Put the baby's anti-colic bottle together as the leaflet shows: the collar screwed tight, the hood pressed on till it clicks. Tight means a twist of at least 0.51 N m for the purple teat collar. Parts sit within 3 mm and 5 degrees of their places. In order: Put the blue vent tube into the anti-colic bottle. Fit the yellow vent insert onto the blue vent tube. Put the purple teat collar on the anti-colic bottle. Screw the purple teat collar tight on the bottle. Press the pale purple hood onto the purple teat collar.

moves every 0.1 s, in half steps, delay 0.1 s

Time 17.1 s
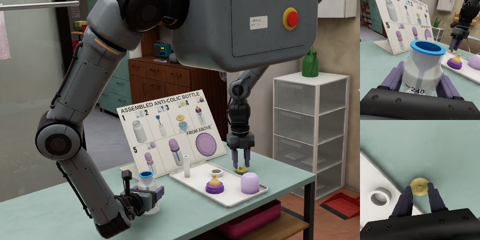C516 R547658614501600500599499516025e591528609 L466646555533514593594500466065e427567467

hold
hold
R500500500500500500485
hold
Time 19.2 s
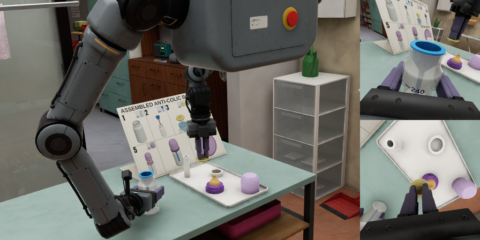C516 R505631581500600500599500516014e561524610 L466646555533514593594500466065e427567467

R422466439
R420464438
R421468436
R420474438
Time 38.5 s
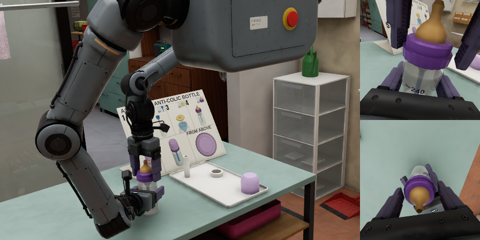C516 R463632547500600500590500457075e515524583 L466646555533514593594500466065e426567467

R500498500500392500500e492486498
R502500501500394500500e499494502
R500500500500392500500e500500500
R500500500500392500500e500500500
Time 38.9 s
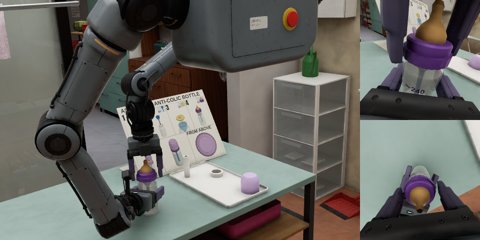C516 R463632547500600500596500528075e514522583 L466646555533514593594500466065e426567467

R500500500500392500500e498500499
R500500500500392500500e498500499
R500500500500392500500e500502500
R500500500500392500500e500502500
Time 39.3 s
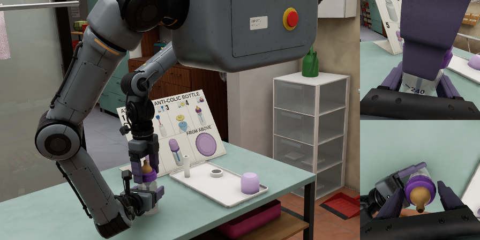C516 R463632547500600500534500594075e514522583 L466646555533514593594500466065e426567467

R500500500500392500500e500498500
R500498500500392500500e498496499
R500500500500400500500e502504501
R500500500500438500500
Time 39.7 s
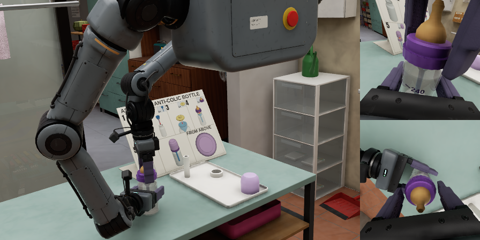C516 R463632547500600500464500593075e513522583 L466646555533514593594500466065e427567467

R500500500500478500500
hold
R500500500500502500460
R500500500500502500460
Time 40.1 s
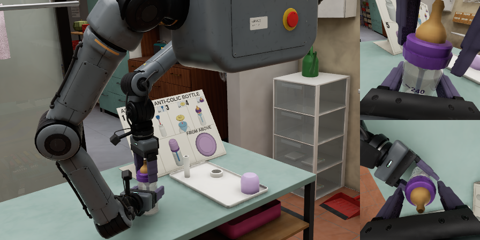C516 R463632547500600500448500585075e513522583 L466646555533514593594500466065e426567467

R502500501500500500460
hold
R500500500498500499460
R500500500498500499490
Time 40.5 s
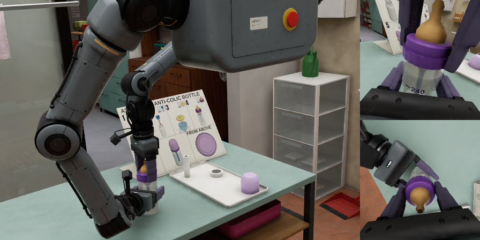C516 R463632547500600500448500585063e514522583 L466646555533514593594500466065e426567467

R500500500500508500490
R501500498500546500490
R501500498500588500500
R500502500500606500500
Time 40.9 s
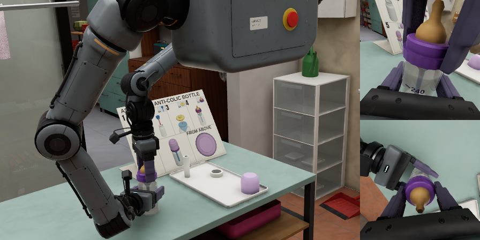C516 R463632547499600500480499598063e515526583 L466646555533514593594500466065e426567467

R501502498498608499500
R501502498498608499500
R501502498500608500500
R501502498500608500500
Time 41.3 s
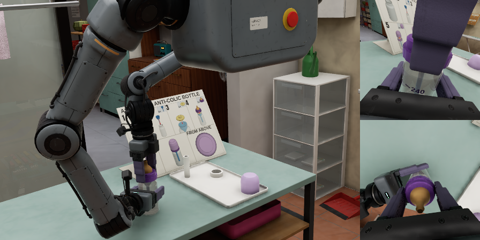C516 R463632547500600501559500581063e520534583 L466646555533514593594500466065e426567467

R501502498498608499500
R501502498498608499500e509516496
R501502498500608500500e501502498
R499502497500608500500e501502498
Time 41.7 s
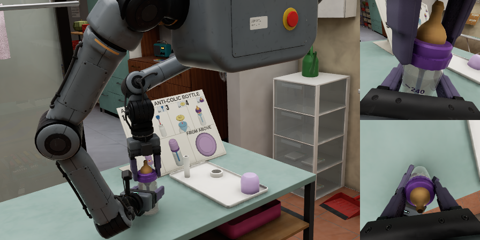C516 R463632548500600500599500512063e522538582 L466646555533514593594500466065e426567467

R499502497500608500500e501502498
R499502497500608500500e501504498
R499502497500608500500e501504498
R499502497500608500500e500498500
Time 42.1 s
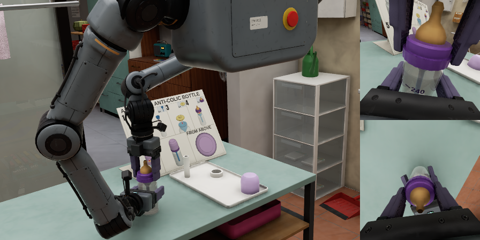C516 R463632547500600500576500435063e522538582 L466646555533514593594500466065e426567467

R499502497500606500500e503502499
R501502498500590500500e500498500
R501502498500572500500
R500502500500552500500e503506499
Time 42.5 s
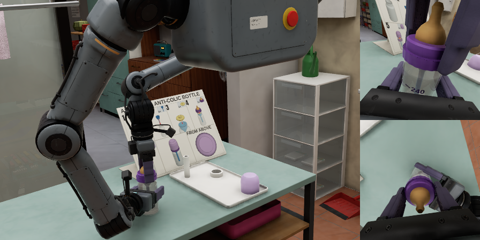C516 R463632547500600500517500402063e522539582 L466646555534514593594500466065e427567467

R498502499500536500500e499498502
R498502499500522500500
hold
hold
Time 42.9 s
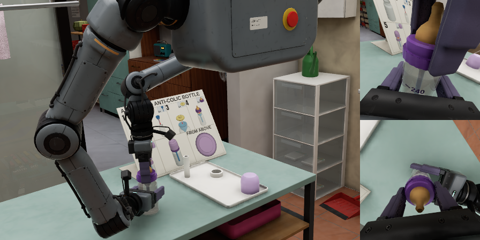C516 R463632547500600500502500400063e522538582 L466646555536514592593500464065e426566467

R500502500500506500517
hold
hold
hold
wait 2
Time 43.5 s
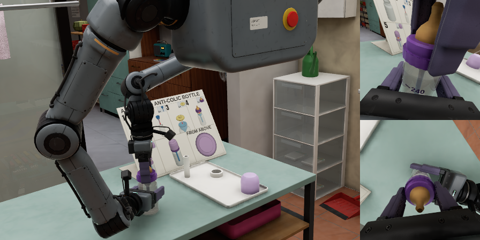C516 R463633547500600500501500400077e522539582 L466646555534514593594501466065e426567467

R500498500
R500486500e495480509
R500470500e489462515
R497442501e484438523
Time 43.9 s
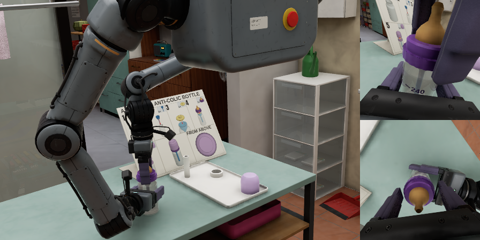C516 R463631547500600500500500400080e521534584 L466646555533514593594500467065e427567467

R502418501e482412531
R513406505e490394538
R533410510e504394541
R562434520e526414547
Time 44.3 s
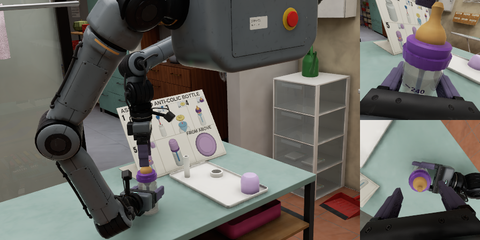C516 R465613548499600500500500400080e518514591 L466646555533514593594500466065e426567467

R588464528e548440553
R601490528498500499500e565468556
R603506529
R601520528
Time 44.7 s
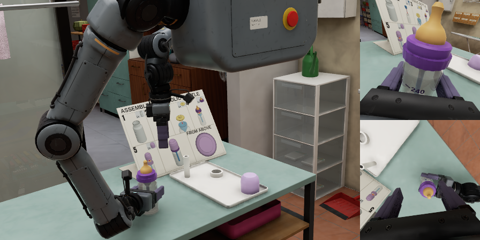C516 R485606553500600500500500400080e532506603 L466646555533514593594500466065e426567467

R599528529498500499503
R597536528e576514532
R592544528
R589552526
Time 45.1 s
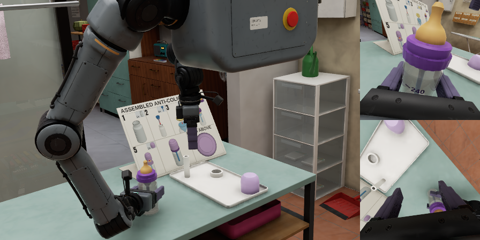C516 R506613560500600500500500400083e549509611 L466646555533514593594500466065e427567467

R587558525
R583560525
R583560525e599544504
R583562525e621558494
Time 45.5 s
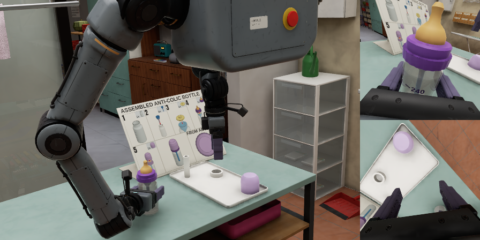C516 R525626565500600500500500400083e569518613 L466646555533514593594500466065e426567467

R586562524e619548485
R579556523e609534479
R570550522e588522479
R551538516e557510485
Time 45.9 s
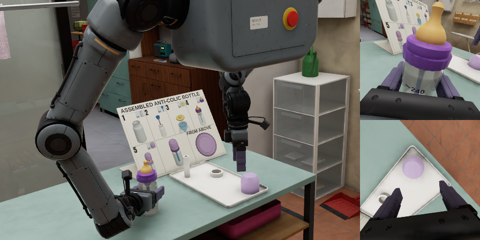C516 R543639570500600500500500400083e593526610 L466646555533514593594500466065e426567467

R531524511e537508487
R514510504e521506491
hold
hold
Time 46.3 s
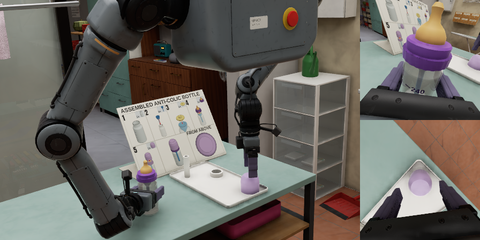C516 R549643572500600500500500400083e598527608 L466646555533514593594500466065e426567467

R497510501
R497522501
R496536500
R496546500
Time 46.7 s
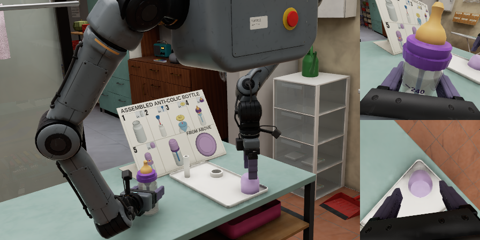C516 R549646572500600500500500400083e597528608 L466646555533514593594500466065e426567467

R496544500
R499534502500498500488
R500524500
R500518500
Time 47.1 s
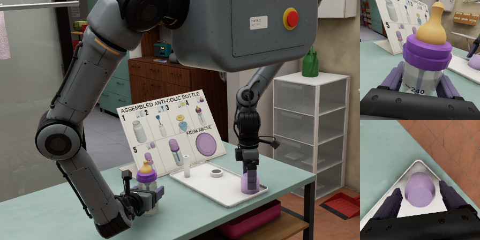C516 R548656573500600500501500400083e594534606 L466646555533514593594500466065e426567467

R500510500
hold
hold
R500500500500502500460
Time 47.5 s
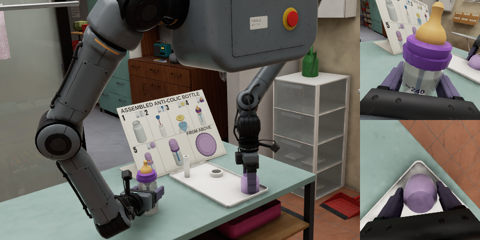C516 R548657572500600500501500400071e594535605 L466646555533514593594500466065e426567467

R500500500500502500460
R500500500500500500490
R500500500500500500490
R500492500500500500490
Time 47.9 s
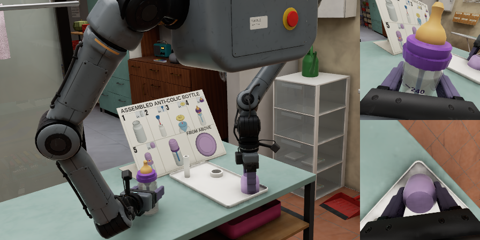C516 R548657573500600500500500400062e594535605 L466646555533514593594500466065e426567467

R500480500
R490460497500496500500e498478511
R472438493500492500500e484472516
R450430487500492500500e462476518
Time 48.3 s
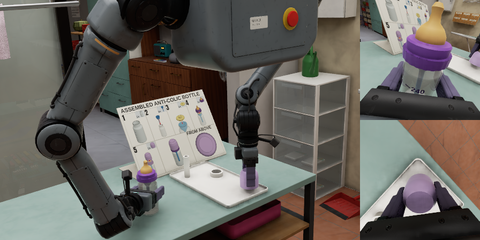C516 R545649572500600500503500400062e593531608 L466646555533514593594500466065e427567467

R427438479501492498500
R414444473501490498500
R409446473500490500500
R411446474500490500500
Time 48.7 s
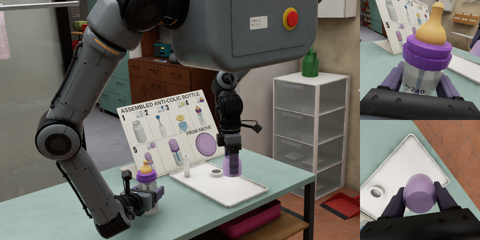C516 R528635566500600500510500400062e577529610 L466646555533514593594500466065e427567467

R409444473500490500500e400484498
R409444473500490500500e400478493
R410446476500490500500e405476489
R411446474498490499500e402464485
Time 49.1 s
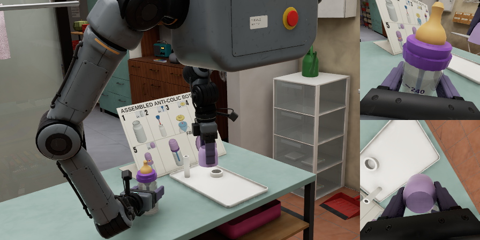C516 R508623561500600500518500402062e556525609 L466646555533514593594500466065e427567467

R411444474500490500500e398446481
R409448473500490500500e396432472
R408456472500488500500e407446465
R401468471500488500500e418470458
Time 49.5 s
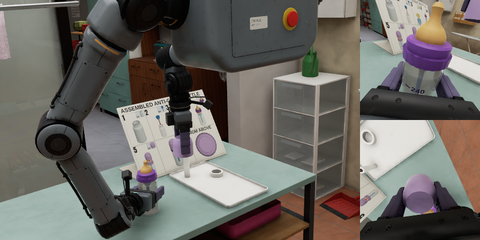C516 R488612555500600500526500403062e534513603 L466646555533514593594500466065e427567467

R400482470500490500500
R403498472500490500500
R417514475500492500500
R443530483499494502500
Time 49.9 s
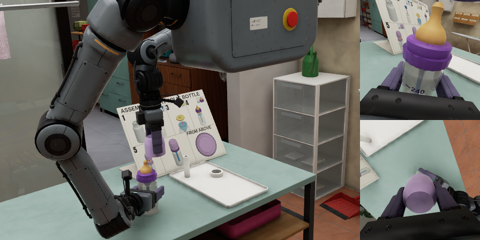C516 R469610549501600500532500405062e521512594 L466646555533514593594500466065e426567467

R470546492
R492550498
R498540499502500501500
R500526500
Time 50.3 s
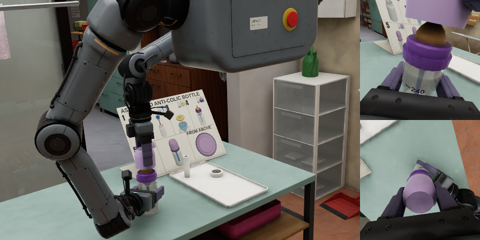C516 R463620548500600500534500406062e516517587 L466646555533514593594500466065e426567467

hold
R502502501
hold
hold
hold
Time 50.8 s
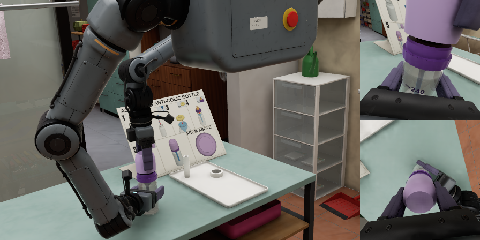C516 R463622548500600500534500406062e515519586 L466646555533514593594500466065e426567467

R500506500500516500500
R500512500500532500500
R501512498500538500500
R501510498500538500500
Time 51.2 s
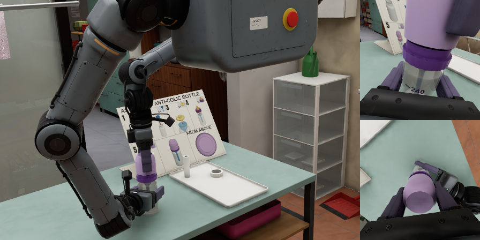C516 R463624548500600500519500402062e516521586 L466646555533514593594500466065e426567467

R500506500500538500500
R500504500500538500500
R499504502500538500500
R500504500500538500500
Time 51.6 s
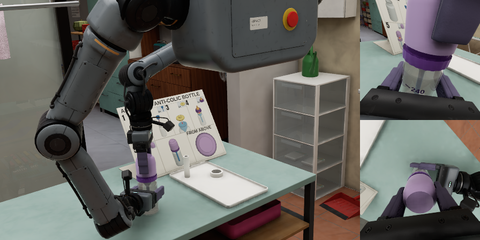C516 R463625547500600500486500401062e518526586 L466646555533514593594500466065e426567467

R500506500500538500500
R500508500500534500500
R500510500500520500500
R500512500500508500500
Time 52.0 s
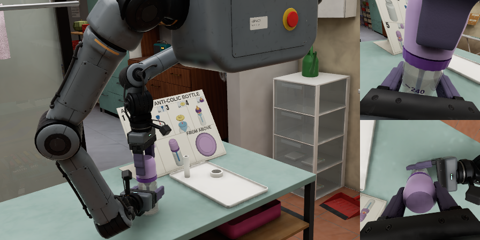C516 R463626547500600500463500407062e519529585 L466646555533514593594500466065e426567467

R500516500
R503520499
R503522499
R503518499
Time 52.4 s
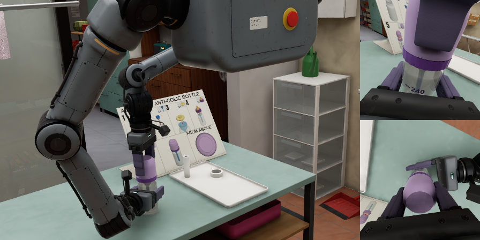C516 R463626548501600500462500408062e519530585 L466646555533514593594500466065e426567467

R503512499
R503506499
R501498498
R500492500
R500492500
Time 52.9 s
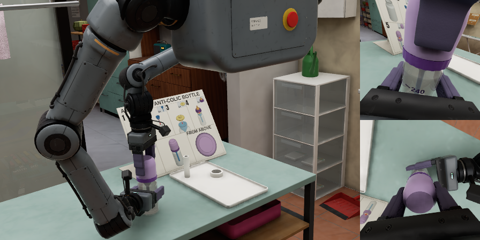C516 R463626547500600500462500408062e519530585 L466646555533514593594500466065e426567467

hold
hold
R501498498
R500502500500500500520 L500504500500500500525
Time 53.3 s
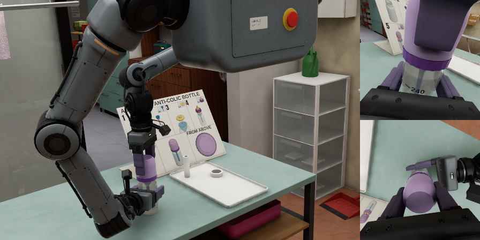C516 R463626548500600500462500408062e519530585 L466645555533514593594500466065e426567467

R500502500
L500502500
hold
hold
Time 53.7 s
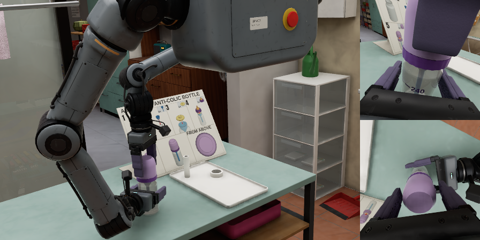C516 R463626547500600500462500408082e519530585 L466646555533514593594500466090e427567467

hold
R500498500 L499500497
R500488500 L496498486
R500474500e498480508 L489496471
R498448499e492454514 L480492447
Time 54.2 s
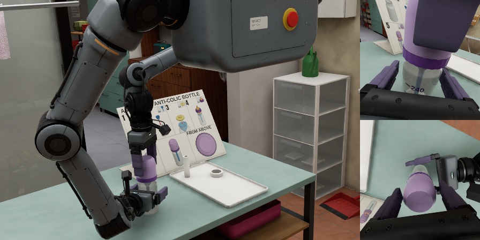C516 R463624548500600500462500408082e519528586 L465646553533514593594500466090e425566465

R498426499e486426517 L474488425
R498418499e487418518 L469488413
R500422500e489426512 L471488419
R502440501e492438507 L479490440
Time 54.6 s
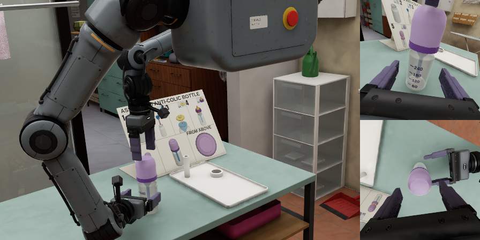C516 R463608547500600500462500408082e516511590 L459643536533514593594500467090e420561455

R502464501e495458504 L489494464
R500484500e501482503 L496498484
Re502496501
hold
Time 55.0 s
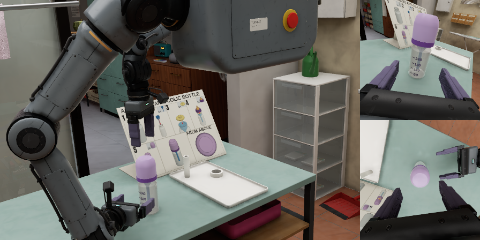C516 R463601547500600500462500408082e516506590 L457642529533514593594500466090e418560452

hold
hold
R500500500
hold
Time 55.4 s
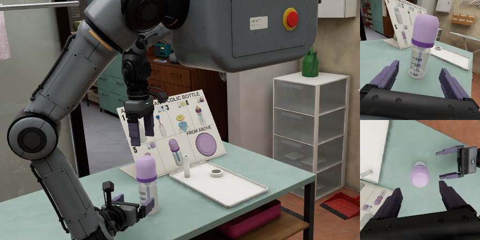C516 R463601547500600500462500408082e516506590 L457642529533514593594500466090e419560452

hold
hold
hold
hold
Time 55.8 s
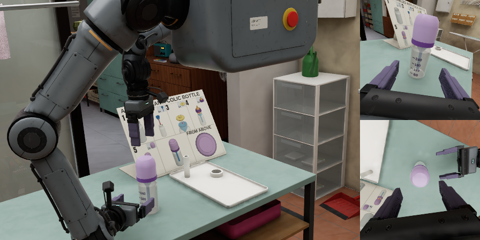C516 R463601547500600500462500408082e516506590 L457642529533514593594500466090e419560452

hold
hold
hold
hold
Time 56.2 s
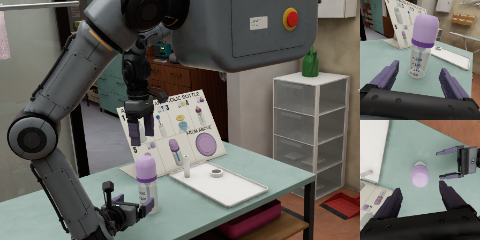C516 R463601547500600500462500408082e516506590 L457642529533514593594500466090e419560452

done
